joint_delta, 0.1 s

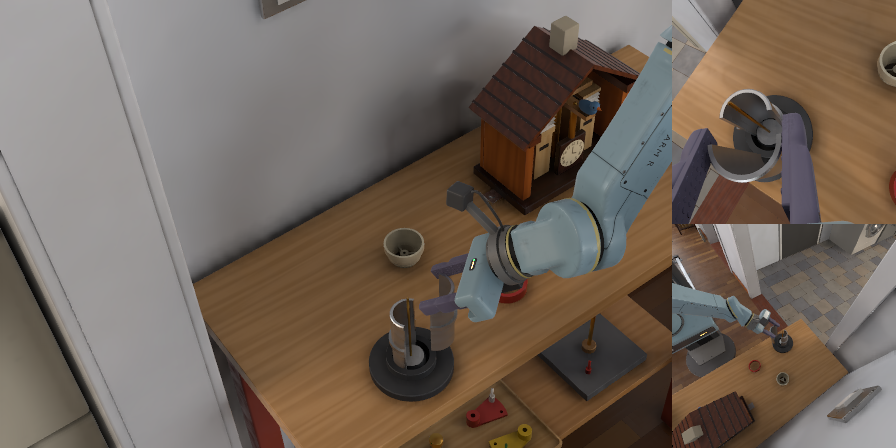R joints -11 42 49 119 56 -49 138, 485 415 155, 65 49 -57, 61 -79 1, 47. Torso joints 474. Camera -135 897 1080, 60 -34 -72, -56 -82 -9

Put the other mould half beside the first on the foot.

R474526488462504506481498
